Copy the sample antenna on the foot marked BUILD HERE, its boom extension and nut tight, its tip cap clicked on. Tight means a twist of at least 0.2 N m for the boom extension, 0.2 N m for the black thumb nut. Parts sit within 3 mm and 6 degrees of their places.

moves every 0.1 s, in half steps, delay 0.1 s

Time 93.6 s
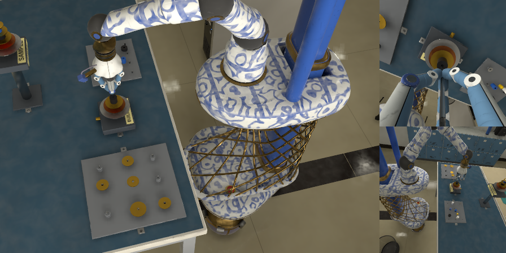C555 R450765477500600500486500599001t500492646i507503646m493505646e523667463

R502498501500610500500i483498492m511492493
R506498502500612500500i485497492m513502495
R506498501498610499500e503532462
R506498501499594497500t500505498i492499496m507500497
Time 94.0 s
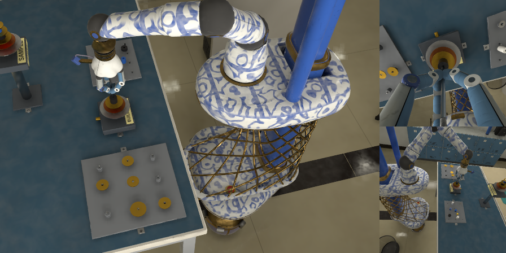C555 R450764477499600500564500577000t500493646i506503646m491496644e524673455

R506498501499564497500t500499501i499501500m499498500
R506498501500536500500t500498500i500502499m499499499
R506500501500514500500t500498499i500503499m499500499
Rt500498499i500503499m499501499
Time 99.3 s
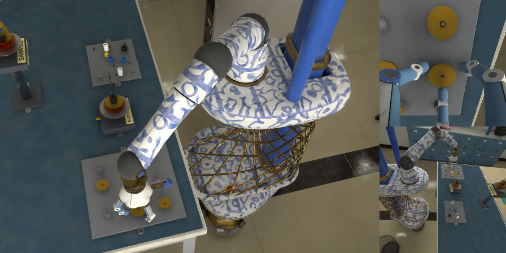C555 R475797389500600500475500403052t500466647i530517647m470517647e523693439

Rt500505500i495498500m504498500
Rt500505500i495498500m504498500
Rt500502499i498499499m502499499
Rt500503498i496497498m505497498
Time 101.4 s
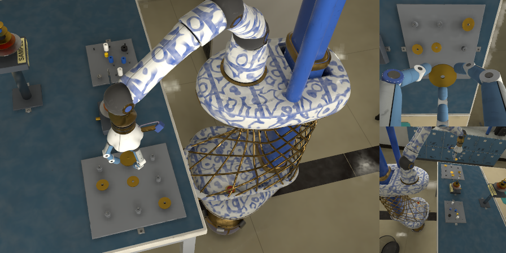C555 R468755411500600500475500403044t500470646i526515646m473515646e529668458

R478442582
R476444586
R476448587
R474452591
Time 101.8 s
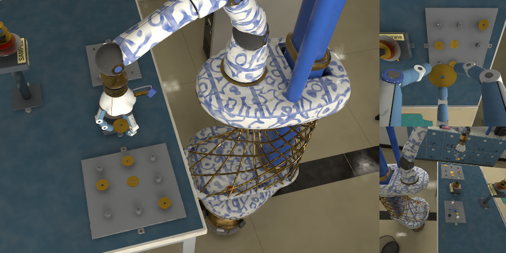C555 R464743426500600499475500403044t500470646i526515646m473515646e531660469

R475454594
R475458594
R473462593
R473466593
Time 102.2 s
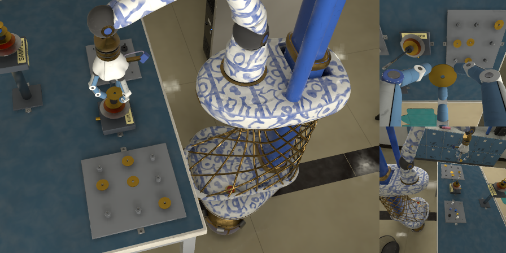C555 R458732449500600500475500403044t500470646i526515646m473515646e531655480

R474470596
R476476592e500494522
R478486582
R483498560
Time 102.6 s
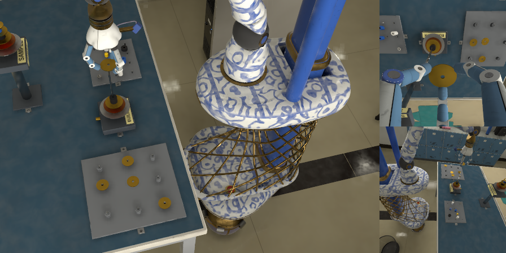C555 R453727467500600499475500403044t500470646i526515646m473515646e531653487

R488506538
R495504517
R498500504
hold
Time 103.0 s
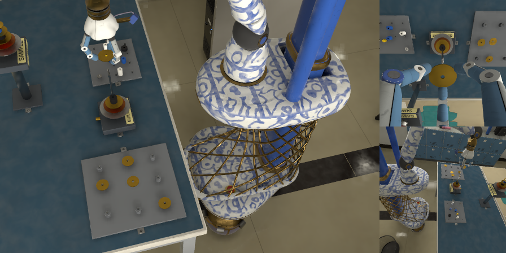C555 R451727477501600500475500403044t500470646i526515646m473515646e530653488

hold
R500514500
R500530500
R500540500
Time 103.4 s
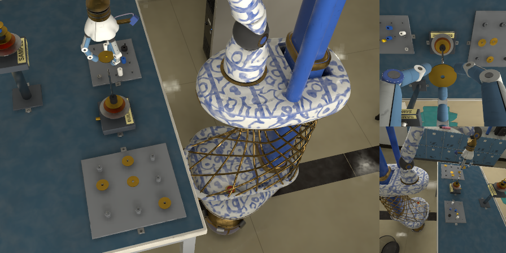C555 R451729477500600500475500403044t500470646i526515646m473515646e530653488

R500542500
R500538500
R498532499
R500524500i496499499m504497499
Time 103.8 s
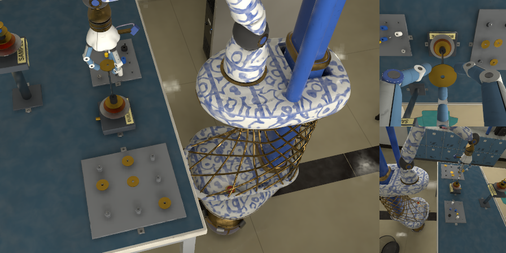C555 R451738476501600500475500403044t500470646i526515646m473515646e528654487

R500516500
R500510500
R500508500
R500506500499500502500
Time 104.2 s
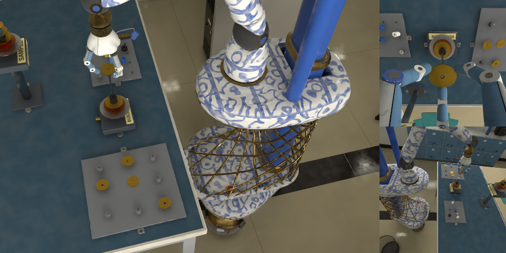C555 R450741476500600500475500403044t500470646i526515646m473515647e527654486

hold
hold
R499516502
R499536502
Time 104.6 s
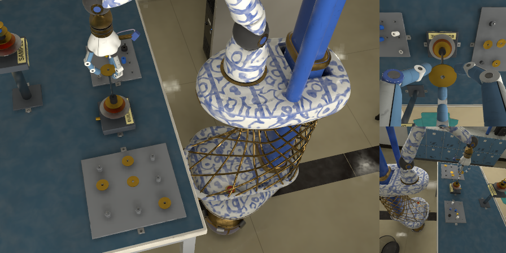C555 R450742476500600500475500403044t500470646i526515646m473515647e527654486

R500554500
R500564500
R500568500
R500560500i497497499
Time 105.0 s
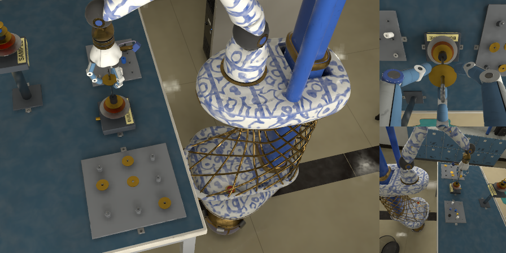C555 R450753476500600500475500403044t500470646i526515646m473515647e524656484

R500544500e486514483
R502526501t500502500m504499499
Rt500501500i499500500m501500500
R500500500t500499500i500501500m499500500
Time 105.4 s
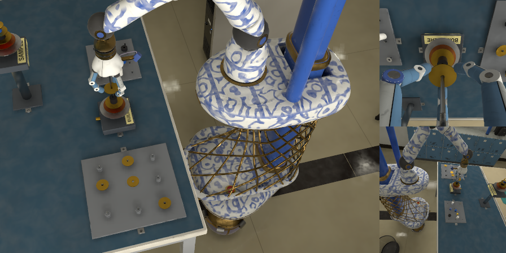C555 R451763476500600500475500403045t500470647i526515646m473515647e520659481

Ri501501500m498500500
Rt500498500i502501500m498501500
Rt500497500i502502500m498501500
Rt500497500i503502500m498502500
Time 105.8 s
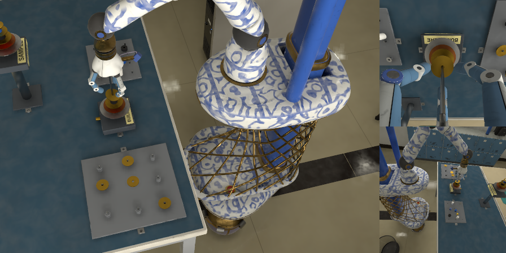C555 R451764476500600500475500403049t500468647i527516647m471516647e520659481

hold
R500496500t500499500i502501500
R500480500t500499500
R500458500t500503500i497498500m503499500
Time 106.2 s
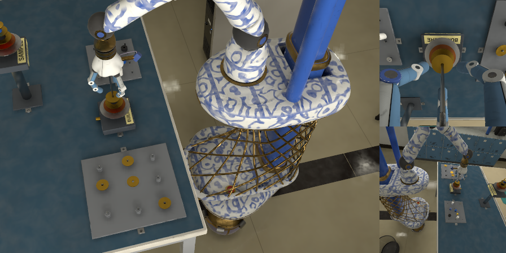C555 R451763476500600500475500403054t500465647i530518647m469517647e520659481

R502430501t500509500i492495500m508496500
R502412501t500512500i490493500m511494500
R501416503t500502499i498498499m503498499
R499434506t500504499i495497498m506497498
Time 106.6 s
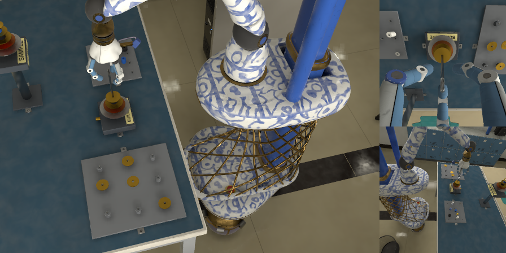C555 R451747476499600499475499403036t500475647i523513647m477513647e526655485

R499464528t500504500i496498500m504498500
R501494553501502498500t500503499i496498499m504498499
R501518579501504498500t500502499i497498499m503498499
R500536596500506500500t500499500i501501500m499500500
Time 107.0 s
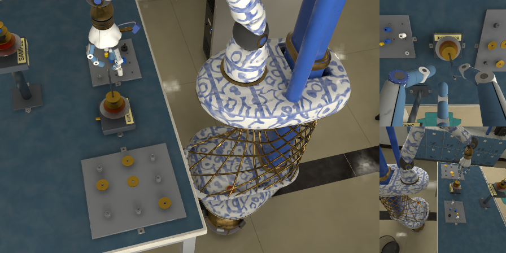C555 R451741484500600500474500403028t500477646i519511646m481511646e528653489

R501546600502506501500t500502500i498499500m502498500
R503550601502508501500e477506512
R502554597500510500500m503499499e470510509
R500560596502510501500t500499501i501501501m499501501
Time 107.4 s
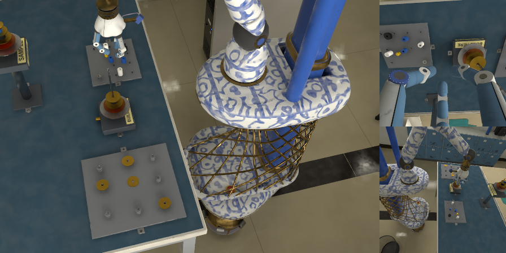C555 R451751506500600499469499405024t500479645i517510645m483509645e524654493

R501564594502508501500t500501500i498499500m502499500
R503568590502508501500t500500501i501501501m498501501
R501574583502510501500
R500578576502508501500
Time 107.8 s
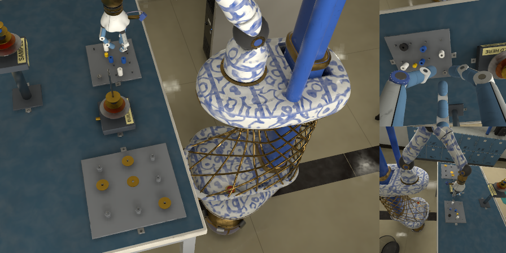C555 R452766526500600500462500407024t500479646i517510646m483510646e515658497

R501582564500506500500
R502580551500504500500
R500564530e461532514
R501544513501502503500
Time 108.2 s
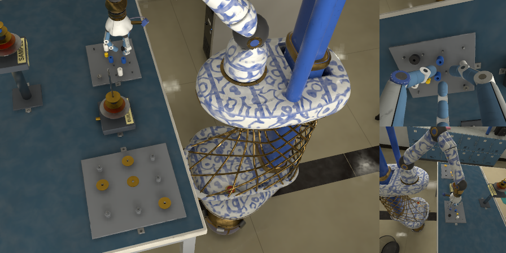C555 R452784539501600499459500409026t500479647i518511646m482510646e503666504

R501522503
hold
hold
hold
hold
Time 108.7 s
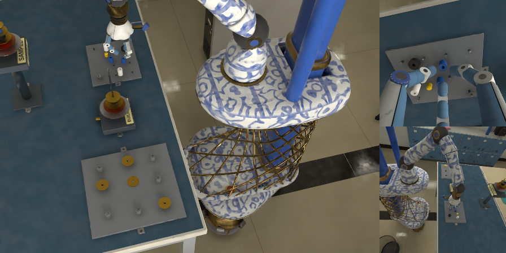C555 R452788540500600500458500409026t500479647i518511646m482510646e499669505

R500512500
R501524498
R500532500
R498532499
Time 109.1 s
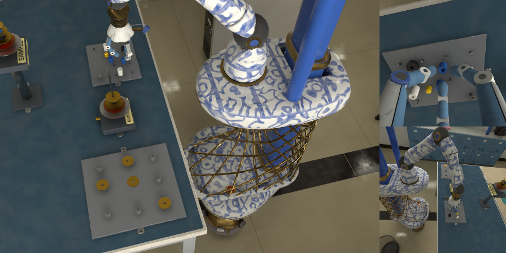C555 R452791540500600500458500409026t500479647i518511646m482510646e498670505

R498526499
R500518500
hold
hold
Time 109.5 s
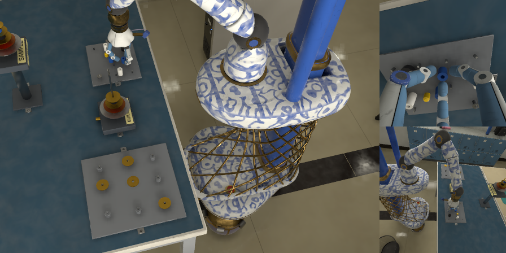C555 R452797539500600500458500409026t500479647i518511646m482510646e495673506

hold
Rt500505500i496497500m504498500
hold
Rt500505500i496497500
Rt500505500i496498500m504498500
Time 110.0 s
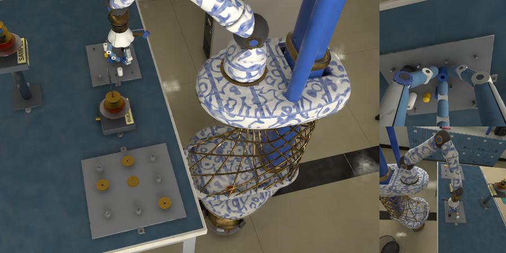C555 R452797539500600500458500409019t500483647i515509647m485509646e495673506

Rt500505500i496498500m504498500
Rt500501500i498499500m504498500
Rt500503498i496497498m503498498
Rt500506496i492495495m507495495
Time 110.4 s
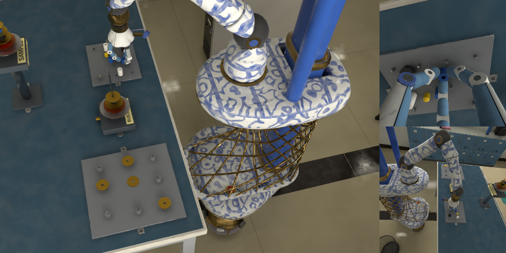C555 R452796539499600500458500409014t500486647i514508647m487508647e495673506

R500492500t500507496i491495494
R501474498t500506497i491496495m507496496
R502450496i492496496
R501426492501498498500
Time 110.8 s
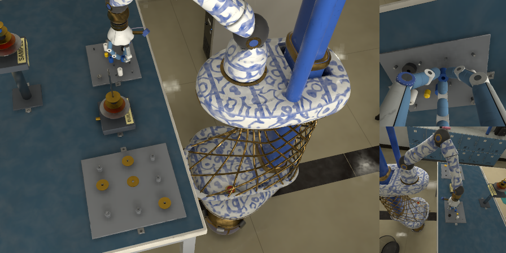C555 R452793539499600500458500409013t500486646i512507646m487507646e496672506

R500410485e546460474
R499402471500496500500e553458473
R498400458500494500500
R500402450500494500500
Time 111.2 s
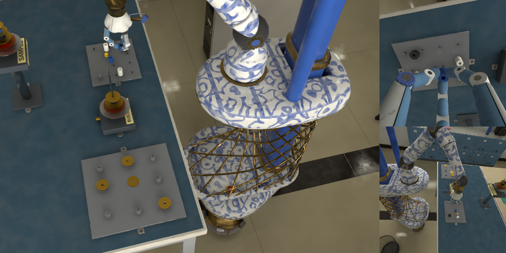C555 R452773535499600500460500408013t500486646i512507646m487507646e507663501

R500408439499494497500
R499414432499492497500
R497420425498492499500
R498426419498492499500
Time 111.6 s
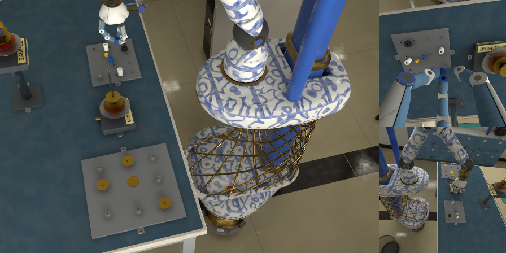C555 R451753521500600500465500406013t500486646i512507646m487507646e519655497

R498432414501492498500
R498436408500492500500
R499442406498492499500
R499448406498492499500
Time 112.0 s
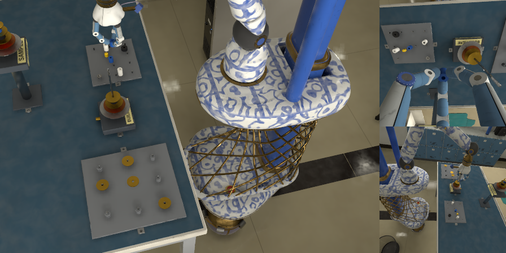C555 R451738502499600501471500404013t500486646i512507646m487507646e528652495

R498458403e507502475
R499468406498496499500
R499482421
R498500449
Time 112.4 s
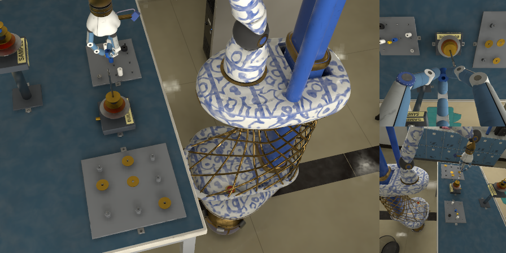C555 R451730482500600500475500403013t500486646i512507646m487507646e530652490

R498506473
R500504489i493495496m508497496
hold
hold
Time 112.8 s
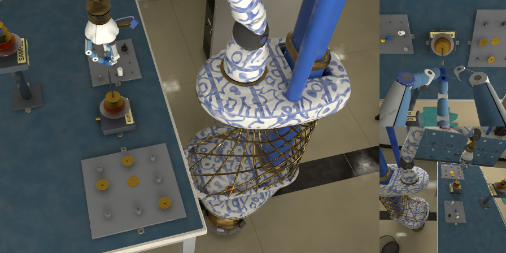C555 R450731476500600500475500403013t500486646i513507646m487508646e530653488

hold
R499514502
R501528503
R501530503
